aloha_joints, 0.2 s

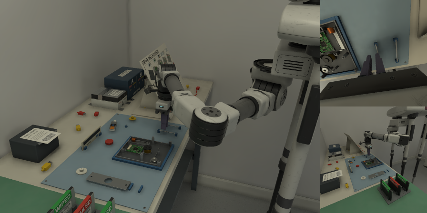R joints -77 90 83 130 86 95 119, 598 80 48, 1 1 -100, 14 -99 -1, 12. Torso joints 605. Base. Camera 192 977 584, 39 -82 -42, -90 -44 3
[-1.350, 1.571, 1.453, 2.275, 1.508, 1.663, 2.078, 0.11, 0.605, 0.000, 0.000, 0.000]

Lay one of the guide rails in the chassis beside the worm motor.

[-1.340, 1.560, 1.467, 2.305, 1.514, 1.651, 2.037, 0.11, 0.605, 0.000, 0.000, 0.000]
